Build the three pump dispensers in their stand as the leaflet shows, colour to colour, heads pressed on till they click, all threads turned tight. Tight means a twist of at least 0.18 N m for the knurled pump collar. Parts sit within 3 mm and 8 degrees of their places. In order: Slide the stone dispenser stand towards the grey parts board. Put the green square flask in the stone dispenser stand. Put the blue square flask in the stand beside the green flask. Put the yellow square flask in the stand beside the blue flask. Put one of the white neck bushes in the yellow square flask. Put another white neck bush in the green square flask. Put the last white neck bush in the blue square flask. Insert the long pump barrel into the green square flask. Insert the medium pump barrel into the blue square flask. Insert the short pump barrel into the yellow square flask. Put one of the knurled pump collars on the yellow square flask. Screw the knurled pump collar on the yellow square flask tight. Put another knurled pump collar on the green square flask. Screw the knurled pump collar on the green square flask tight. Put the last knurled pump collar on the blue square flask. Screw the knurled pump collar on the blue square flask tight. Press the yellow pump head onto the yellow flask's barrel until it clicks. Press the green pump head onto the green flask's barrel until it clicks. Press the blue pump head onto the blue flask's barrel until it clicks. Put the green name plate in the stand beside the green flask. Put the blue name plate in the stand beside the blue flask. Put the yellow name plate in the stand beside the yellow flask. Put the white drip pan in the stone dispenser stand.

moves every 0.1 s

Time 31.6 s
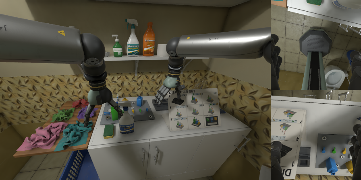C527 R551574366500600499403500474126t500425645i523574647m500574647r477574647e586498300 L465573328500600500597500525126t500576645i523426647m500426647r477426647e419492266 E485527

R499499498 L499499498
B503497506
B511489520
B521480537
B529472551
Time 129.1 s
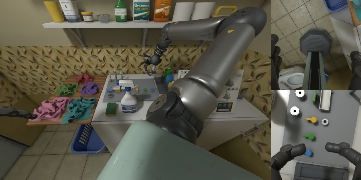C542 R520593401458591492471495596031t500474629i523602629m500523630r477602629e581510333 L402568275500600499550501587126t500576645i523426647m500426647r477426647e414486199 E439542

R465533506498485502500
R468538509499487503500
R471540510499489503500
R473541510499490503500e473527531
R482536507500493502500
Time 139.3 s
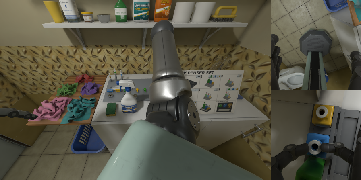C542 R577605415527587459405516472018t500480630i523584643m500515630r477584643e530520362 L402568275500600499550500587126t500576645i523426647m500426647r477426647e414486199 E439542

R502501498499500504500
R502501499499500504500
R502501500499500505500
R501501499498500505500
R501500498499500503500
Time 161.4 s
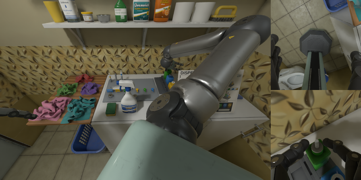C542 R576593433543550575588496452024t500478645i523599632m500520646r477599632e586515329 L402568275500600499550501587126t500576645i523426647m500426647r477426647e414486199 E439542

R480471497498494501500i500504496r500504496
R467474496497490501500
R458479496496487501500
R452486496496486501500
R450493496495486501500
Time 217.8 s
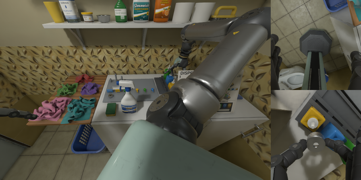C542 R582599402498600501426498567028t500476644i523583643m500522646r477579645e585511328 L402568275500600499550501587126t500576645i523426647m500426647r477426647e414486199 E439542

R497500494
R497500494
R497500494
R497499494
R497499494
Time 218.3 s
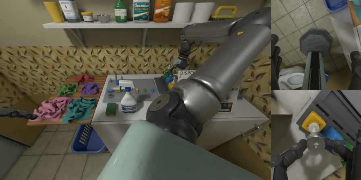C542 R580600400498600501426498567028t500476644i523583643m500522646r477579645e586511326 L402568275500600499550500587126t500576645i523426647m500426647r477426647e414486199 E439542

R497500494
R497500494
R497500494
R498499494
R498501495
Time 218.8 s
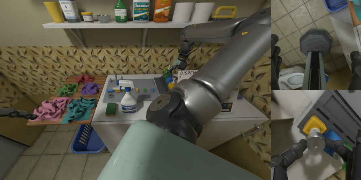C542 R578600398498600501426498567028t500476644i523583643m500522646r477579645e588510324 L402568275500600499550500587126t500576645i523426647m500426647r477426647e414486199 E439542

R499503496
R500504498
R501504499
R501505499
R500505499
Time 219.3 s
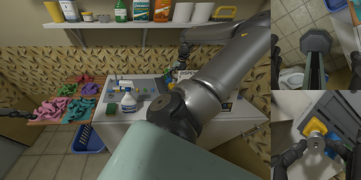C542 R578603397498600501426498567028t500476644i523583643m500522646r477579645e588512324 L402568275500600499550500587126t500576645i523426647m500426647r477426647e414486199 E439542

R500504499
R501503499
R501502499
R501502499
R501502499
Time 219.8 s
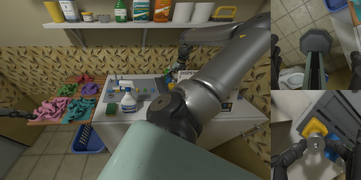C542 R579605398498600501426498567028t500476644i523583643m500522646r477579645e589513325 L402568275500600499550500587126t500576645i523426647m500426647r477426647e414486199 E439542

R501501499
R501501499
R501502499
R500503499
R500503498
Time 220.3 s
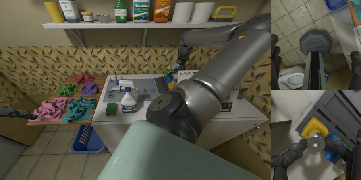C542 R579607398498600501426498567028t500476644i523583643m500522646r477579645e589514325 L402568275500600499550500587126t500576645i523426647m500426647r477426647e414486199 E439542

R500502498
R500502498
R500502498
R500501499
R500501499
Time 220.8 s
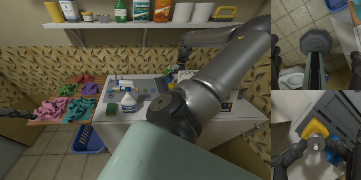C542 R579608398498600501426498567028t500476644i523583643m500522646r477579645e589514325 L402568275500600499550500587126t500576645i523426647m500426647r477426647e414486199 E439542

R501502499
R500499499
R500498499
hold
hold
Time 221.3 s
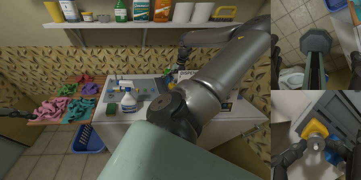C542 R579608398498600501426498567028t500477644i523583643m500522646r477579645e589514325 L402568275500600499550501587126t500576645i523426647m500426647r477426647e414486199 E439542

hold
hold
R501501498500508500500t500514495m500478491
R501502498500514500500t500513496m500480493
R501502499500509500500t500511497m500482494
R500500499500503500500t500510497m500483495
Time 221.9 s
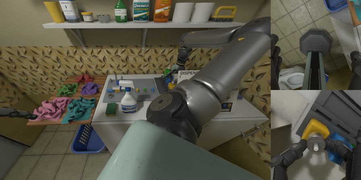C542 R579609398498600501435498576028t500476644i523583643m500522646r477579645e590515325 L402568275500600499550500587126t500576645i523426647m500426647r477426647e414486199 E439542

R500499499m500484495
Rt500509497m500485495
Rt500507498i500504497m500489496
Rt500502499i500502499m500496499
Rt500499500i500501500m500501500
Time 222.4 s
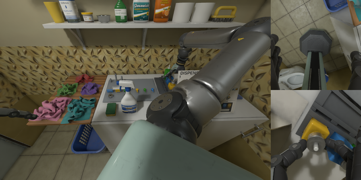C542 R579609398499600501436498576030t500476645i523583644m500523646r477579645e590515325 L402568275500600499550500587126t500576645i523426647m500426647r477426647e414486199 E439542

hold
Rt500499500
Rt500499500m500501500
Rt500497500i500503498m500503500r500504498
Rt500495500m500505500
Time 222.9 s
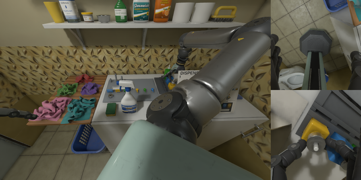C542 R579609398499600501436498576035t500473645i523585642m500526647r477581644e590515325 L402568275500600499550500587126t500576645i523426647m500426647r477426647e414486199 E439542

Rt500496500i500502499m500503500
Ri500509494r500511493
Ri500510493r500513492
Ri500510492r500513491
Ri500508494r500511492
